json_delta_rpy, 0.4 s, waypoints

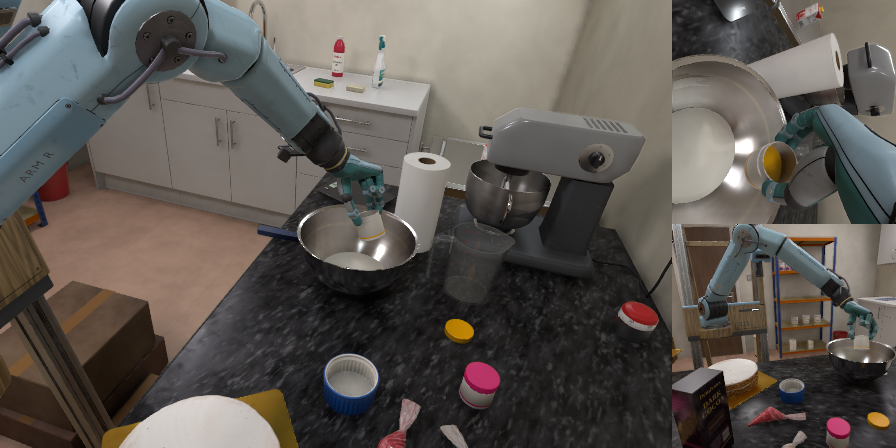R 664 514 182, 42 -20 -88, 43 90 0, 45, tips 16 16 124, 24 75 126, 6 76 125, -10 42 56, -22 42 51. Camera 728 -265 617, -14 85 -51, 98 21 8

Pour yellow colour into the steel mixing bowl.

{"arm": {"position": {"x": -0.1, "y": -0.3, "z": 0.5}, "grip": 0.31, "thumb": {"thumb_x": 0.6, "thumb_y": 17.3, "thumb_z": -2.9}, "index": {"index_x": -1.0, "index_y": -8.0, "index_z": -1.3}, "middle": {"middle_x": -0.2, "middle_y": -9.6, "middle_z": -2.3}, "ring": {"ring_x": -0.2, "ring_y": 0.2, "ring_z": -0.3}, "little": {"little_x": 0.7, "little_y": -0.9, "little_z": 0.7}}}
